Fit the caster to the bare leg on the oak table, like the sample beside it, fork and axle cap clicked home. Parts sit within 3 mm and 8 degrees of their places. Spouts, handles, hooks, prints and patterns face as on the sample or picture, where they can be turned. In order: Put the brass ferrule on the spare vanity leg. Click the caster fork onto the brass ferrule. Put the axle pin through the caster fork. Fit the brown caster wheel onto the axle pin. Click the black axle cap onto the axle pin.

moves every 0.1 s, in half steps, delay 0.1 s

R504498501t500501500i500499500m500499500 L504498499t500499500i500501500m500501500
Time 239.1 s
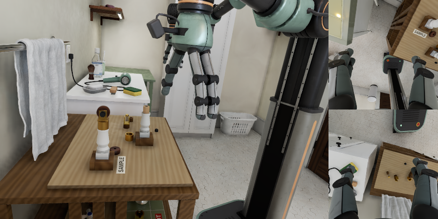C517 R511523518500600500545500411126t500425646i512574647m488574647e557465583 L512523346500600500455500589126t500575645i512426647m488426647e583476381

R500500498500502500500t500509500i500491500m500491500 L510500498t500491500i500509500m500509500
R493504495500508500500t500512500i500488500m500488500 L518504499500498500500t500488500i500512500m500512500
R481514487500516502500t500511500i500489500m500489500 L534514496t500489500i500511500m500511500
R470524479500524502500t500508499i500490499m500490499 L552526493502496500500t500492500i500511500m500511500
R462532472500530500500t500507500i500489500m500489500 L567536488502494498500t500493500i500511500m500511500
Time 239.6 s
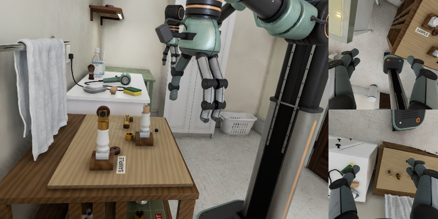C517 R506527515500600500534500406104t500439646i512560647m488560647e560482573 L518527345500600500453500589105t500562646i512440647m488440647e588483381

R455536467500534500500t500506500i500489500m500489500 L579544486502492498500t500494500i500511500m500511500
R451538464502536502500t500506500i500488500m500488500 L583550487502492498500t500494500i500511500m500511500
R451540464502538502500t500507500i500489500m500489500 L585552487502492498500t500494500i500511500m500511500
R449540465500538502500t500508500i500489500m500489500 L585552487502492498500t500493500i500511500m500511500
R449540467500536502500t500508500i500488500m500488500 L583550489502494498500t500492500i500511500m500511500
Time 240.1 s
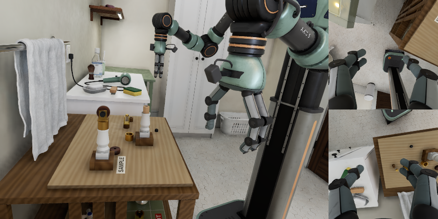C517 R493538506501600500501500400077t500448646i512543647m488543647e558500546 L540540342502600502447500585078t500552646i512457647m488457647e607497380

R449542467500536502500t500509500i500488500m500488500 L579548490502494498500t500491500i500512500m500512500
R449540467500538502500t500509500i500488500m500488500 L569542490502494498500t500491500i500510500m500510500
R447540467500538502500t500509500i500488500m500488500 L555532492502494498500t500491500i500505500m500505500
R447542465500538502500t500511500i500488500m500488500 L538522495t500491500i500504500m500504500
R447540467500536502500t500512500i500494500m500494500 L518510499t500493500i500501500m500501500
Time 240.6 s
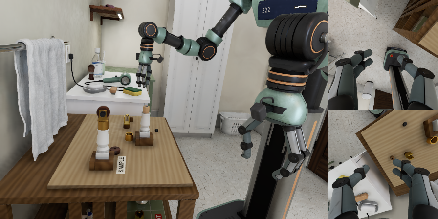C517 R480549497501600500469500405050t500460646i512527647m488527647e552502530 L556551340504600503443500582055t500540646i512468647m488468647e622502378

R447540467500538502500t500512500i500495500m500495500 L508504501t500492498i500508498m500508498
R450538468500536502500t500513500 Lt500497500i500501500m500501500
R454536472500534502500t500508498i500492498m500492498 L502498502t500493499i500505499m500505499
R464528478500528502500t500503500i500499500m500499500 Lt500498501i500497501m500497501
R477518484500518502500t500502500 Lt500499500i500498500m500498500
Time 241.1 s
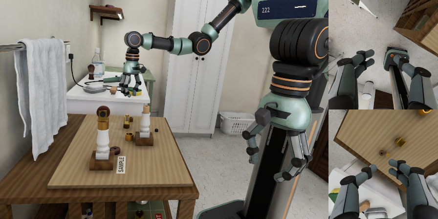C517 R465561487501600500438501422024t500477645i512518646m488518646e540495513 L558552340504600503443500582040t500530645i512473646m488473646e624503378

R488508492500508502500
hold
Ri500501500m500501500
hold
hold
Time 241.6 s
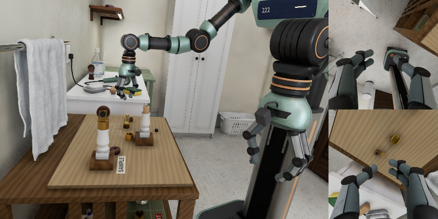C517 R463562486500600501435500424025t500478646i512520647m488520647e538494511 L558552340504600503443500582044t500531645i512470646m488470646e624503378

hold
hold
R505496503 L502496502
L504496501
hold
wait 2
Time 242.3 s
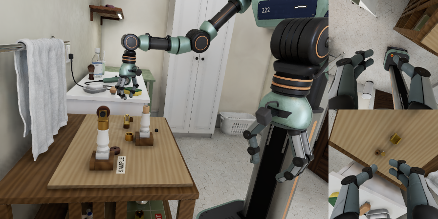C517 R463562486500600501435500424025t500478646i512520647m488520647e539494511 L558551340504600503443500582044t500531645i512470646m488470646e625503378

R502502500 L500504502
R502514500e498516498 L500516502e494516501
R502530502e498534498 L502532502e494534499
R502540502e498540498 L502540500e496542499
R502540502e496538499 L502538500e496540499
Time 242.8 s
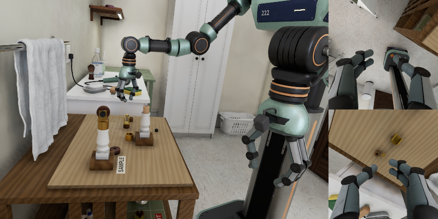C517 R463567486500600501435500424025t500478646i512521647m488520647e539500511 L558557340504600503443500582044t500531645i512470646m488470646e624509378

R502528500e498532498 L502528500e496532499
R502514502e498516498 L502514502500498500500e496518499
R502500502
L502496502
hold
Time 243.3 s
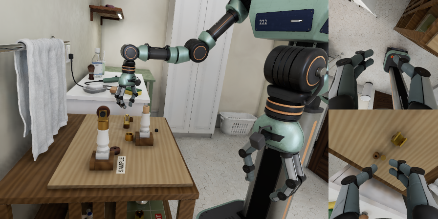C517 R463572486500600501435500424025t500478646i512521647m488521647e539505511 L558562340504600503442500582044t500531645i512470646m488470646e624514378

hold
R502510500
R502522500498502500500
R502536500
R502542502
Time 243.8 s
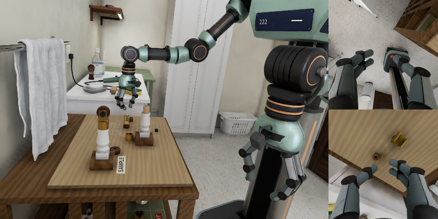C517 R463576486500600500434500425025t500478646i512521647m488521647e538504510 L558562340504600503442500582044t500531645i512470646m488470646e624514378

R502536502
R502524502
R502512502
hold
hold
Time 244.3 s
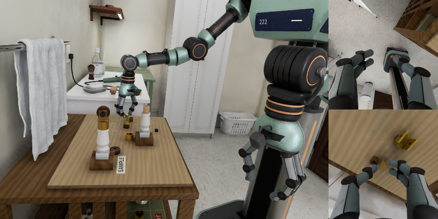C517 R463583486500600500434500425025t500478646i512521647m488521647e537503509 L558562340504600503442500582044t500531645i512470646m488470646e624514378

R502500500t500504500i500495500m500495500
R502502500t500505500
R500500500t500505500i500495500m500495500
Rt500505500i500494500m500494500
R502498502t500505500i500494500m500494500
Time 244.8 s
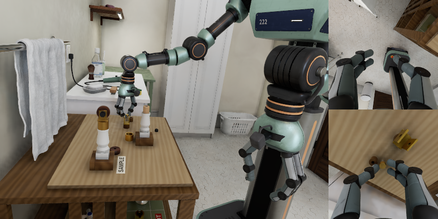C517 R463584486500600500434500425014t500484646i512515647m488515647e536502508 L558562340504600503442500582044t500531645i512470646m488470646e624514378

Rt500505500i500495500m500495500
Rt500503499i500498499m500498499
Rt500506497i500495497m500497498
Rt500509495i500491496m500494497
hold
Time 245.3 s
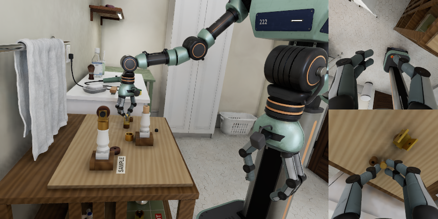C517 R463584486500600500434500425007t500487645i512514647m488510646e536502509 L558562340504600503442500582044t500531645i512470646m488470646e624514378

R502496500t500508497i500489496m500495498
R502486500
R502472500
R504462501498500500500i500488496
R508454499495500497500
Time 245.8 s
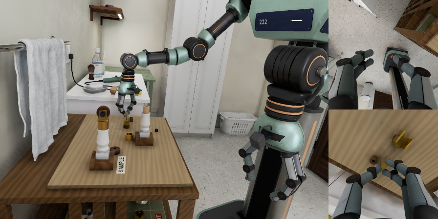C517 R463579485500600499434499425003t500489644i512514647m488504643e538504510 L558562340504600503442500582044t500531645i512470646m488470646e624514378

R518450489490502492500
R528444477484504489500
R541438468477504486500
R548428463470506483500
R554424460470506479500
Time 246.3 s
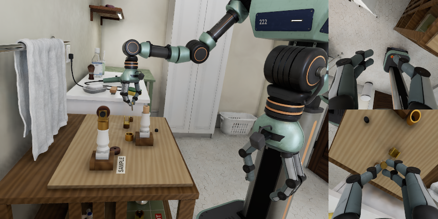C517 R472563478511598482431494428003t500489645i512514647m488504643e541507516 L558562340504600503442500582044t500531645i512470646m488470646e624514378

R553424458470506479500
R551424458470508479500
R551426458470506479500
R550434461472506481500
R543440466475506484500
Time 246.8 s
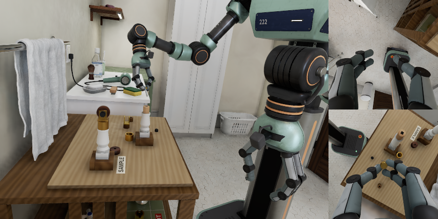C517 R485545467525587458426489433003t500489645i512514647m488504643e543508521 L558562340504600503442500582044t500531645i512470646m488470646e624514378

R532454474482504489500
R521472484488502492500i500487495
R511488494
R504496499498500498500
hold
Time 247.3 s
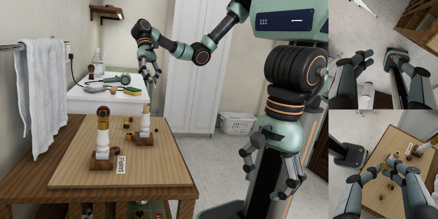C517 R491536462530580448423488437003t500489645i512514647m488504643e545509524 L558562340504600503442500582044t500531645i512470646m488470646e624514378

hold
B501498497
B504492488
R500498502 B509484474
B513476461
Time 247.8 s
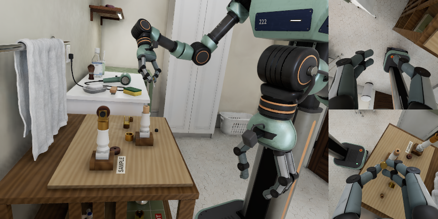C517 R489536469528580447421488440003t500489645i512514647m488504643e544509529 L551562344504600503445499584044t500531645i512470646m488470646e618514380

B517468449
B519462441
B521458433
B521456429
B522454426
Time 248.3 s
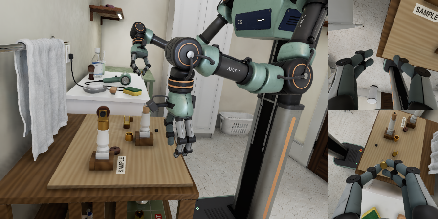C517 R473537518515580441409488460003t500489645i512514647m488504643e541509563 L504562382505600502466500594044t500531645i512470646m488470646e579514401

B522453426
B521457431
B519459435
B517465442
B514472454
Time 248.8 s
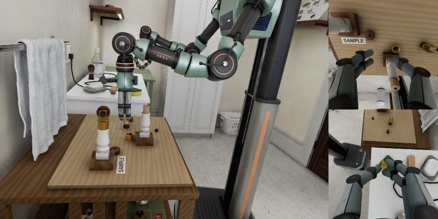C517 R471537575500579439402488484003t500489645i512514647m488504643e548509600 L467562436505600500491500600044t500531645i512470646m488470646e543514434

B511480466
B507487479
hold
Rt500507498i500486494
hold
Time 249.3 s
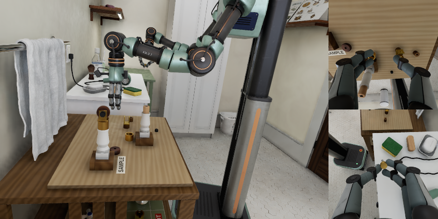C517 R473537589496579439401488491003t500488645i512513647m488504643e552509610 L459562451505600500498500600044t500531645i512470646m488470646e535514444

hold
hold
hold
hold
hold
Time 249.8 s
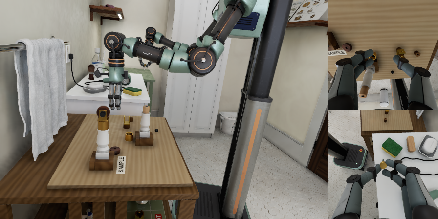C517 R473537589496579439401488491003t500488645i512513647m488504643e552509610 L459562451505600500498500600044t500531645i512470646m488470646e535514444

hold
hold
L509504494500500498500
L518514489499502494500
L533530478500502490500
